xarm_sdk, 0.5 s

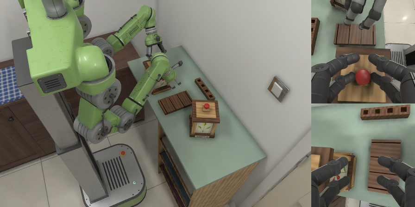R 487 39 181, 42 26 -87, 13 -97 -23, 47, tips 18 -31 147, 18 31 146, -18 31 146, -18 -31 146. L 462 176 213, 1 -58 -82, -100 -2 0, 13, tips 18 15 146, 18 -13 145, -18 -20 147, -18 20 147. Base. Camera 45 -779 1188, 23 56 -80, 92 -39 -1
right.set_servo_cartesian([487.2, 38.9, 180.8, -165.4, -25.9, 1.1])
right.set_gripper_position(315)
right.move_thumb(18.4, -31.4, 146.7)
right.move_index(18.4, 31.4, 146.4)
right.move_middle(-18.4, 31.1, 146.4)
right.move_ring(-18.4, -31.0, 146.4)
left.set_servo_cartesian([462.4, 176.4, 212.9, -180.0, -35.4, -88.9])
left.set_gripper_position(86)
left.move_thumb(18.4, 15.3, 145.7)
left.move_index(18.4, -13.4, 145.1)
left.move_middle(-18.4, -19.6, 146.6)
left.move_ring(-18.4, 19.6, 146.7)
base.move(0.0, 0.0, 0.0)

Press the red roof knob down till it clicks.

right.set_servo_cartesian([487.0, 38.9, 180.8, -165.3, -25.9, 1.1])
right.set_gripper_position(317)
right.move_middle(-18.4, 31.4, 146.4)
right.move_ring(-18.4, -31.4, 146.5)
left.set_servo_cartesian([463.0, 176.7, 218.7, -180.0, -35.4, -88.9])
left.set_gripper_position(120)
left.move_thumb(18.4, 17.1, 146.9)
left.move_index(18.4, -17.0, 146.4)
left.move_middle(-18.4, -13.8, 146.5)
left.move_ring(-18.4, 14.5, 146.5)
base.move(0.1, 0.1, 0.0)
